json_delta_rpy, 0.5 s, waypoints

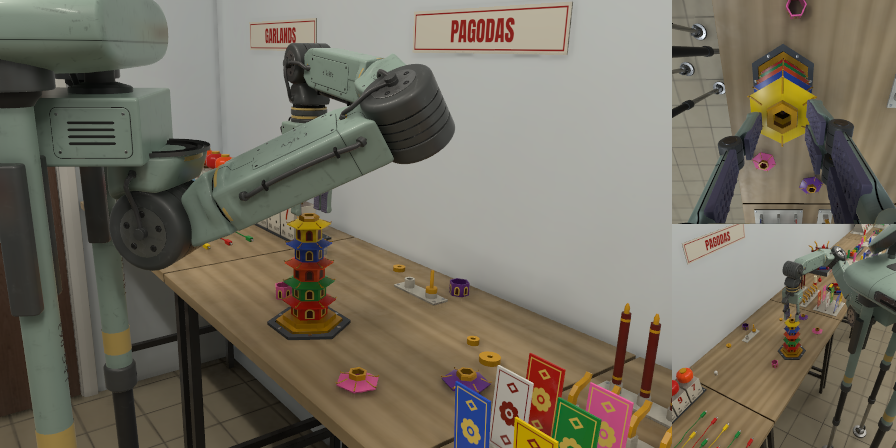R 432 261 237, 0 0 -100, 87 50 0, 43. Base. Camera 402 -844 507, 7 96 -27, 100 -7 1

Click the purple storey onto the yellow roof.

{"arm": {"position": {"x": 59.1, "y": 24.4, "z": 8.6}, "rotation": {"roll": -0.3, "pitch": 0.4, "yaw": 15.2}, "grip": 0.42}, "base": {"forward": -0.1, "left": -0.2, "turn_left": 0.0}}
